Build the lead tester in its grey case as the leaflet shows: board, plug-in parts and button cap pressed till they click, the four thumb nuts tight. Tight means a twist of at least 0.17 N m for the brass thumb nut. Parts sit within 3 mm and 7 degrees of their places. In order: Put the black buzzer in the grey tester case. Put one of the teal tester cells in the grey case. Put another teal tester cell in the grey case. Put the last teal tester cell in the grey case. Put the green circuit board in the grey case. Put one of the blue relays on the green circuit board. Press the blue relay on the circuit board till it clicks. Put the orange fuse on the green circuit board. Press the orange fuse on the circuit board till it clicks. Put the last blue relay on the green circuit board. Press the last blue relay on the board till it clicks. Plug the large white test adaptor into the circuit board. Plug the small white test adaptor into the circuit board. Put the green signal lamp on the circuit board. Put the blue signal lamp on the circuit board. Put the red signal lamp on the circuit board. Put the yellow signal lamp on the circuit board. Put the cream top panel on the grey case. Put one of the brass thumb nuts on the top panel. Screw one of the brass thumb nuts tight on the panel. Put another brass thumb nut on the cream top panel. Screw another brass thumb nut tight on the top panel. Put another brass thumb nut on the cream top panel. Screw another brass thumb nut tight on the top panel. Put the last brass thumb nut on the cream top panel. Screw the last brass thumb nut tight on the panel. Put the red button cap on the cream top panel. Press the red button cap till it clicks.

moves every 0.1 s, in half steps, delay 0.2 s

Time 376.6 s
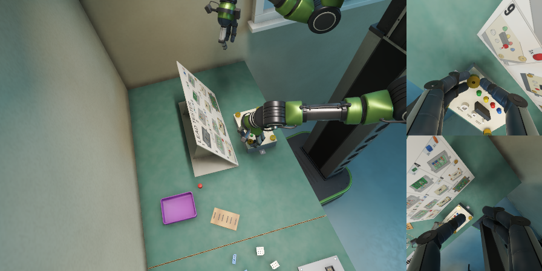C559 R509648442500600500542500591029t500476645i512523646m488523647e593630446 L529714369501600498418502557017t500518646i512484647m488484646e623629347

L503500499
hold
hold
hold
hold
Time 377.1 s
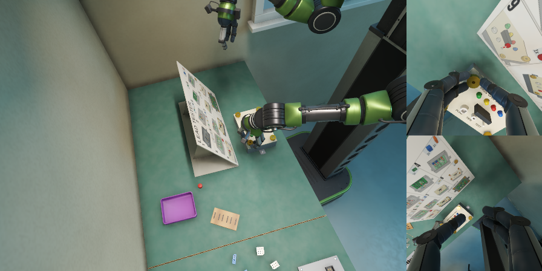C559 R509648442500600500542500591029t500476645i512523646m488523647e593630446 L529715369501600498418501557017t500518646i512484647m488484646e623629347

hold
L503498502501500503500
L505498503501500505500
L507498504
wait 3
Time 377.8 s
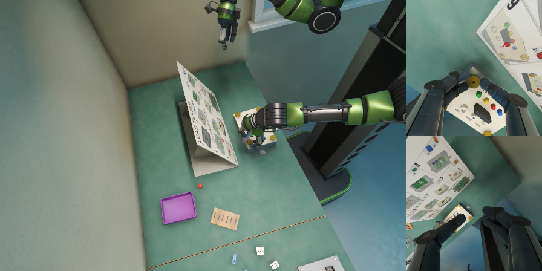C559 R509648442500600500542500591029t500476645i512523646m488523647e593630446 L529715370498600499418499557017t500518646i512484647m488484646e625629347

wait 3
L504500498502500501500
L504502498
L504506498
L503512499
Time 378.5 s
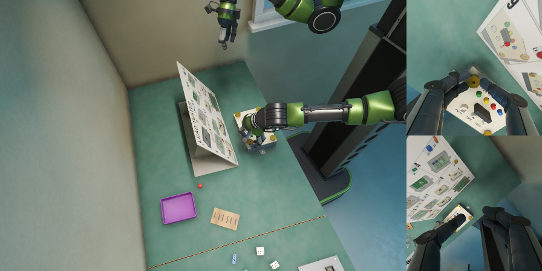C559 R509648442500600500542500591029t500476645i512523646m488523647e593630446 L530715370498600499418499557017t500518646i512484647m488484646e625629346

L503514499
L500514500
L500508500
hold
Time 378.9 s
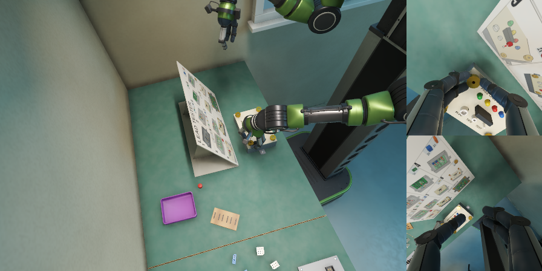C559 R509648442500600500542500591029t500476645i512523646m488523647e593630446 L530717370498600500418499557017t500518646i512484647m488484646e624629347

L503502499
hold
hold
L503500499499524497500t500491496i500507498m500506499
L504498498500554496500t500485493i500512496m500510497
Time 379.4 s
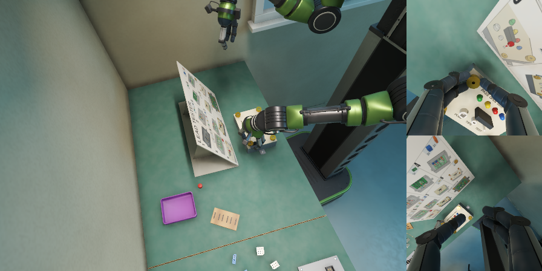C559 R510648442500600500542500591029t500476645i512523646m488523647e593630446 L530718370498600500418498557017t500518646i512484647m488484646e624629347

L504498498499592495500t500482492i500514495m500512496
L504498498499618497500
L501498498500634500500
L501498498503640499500
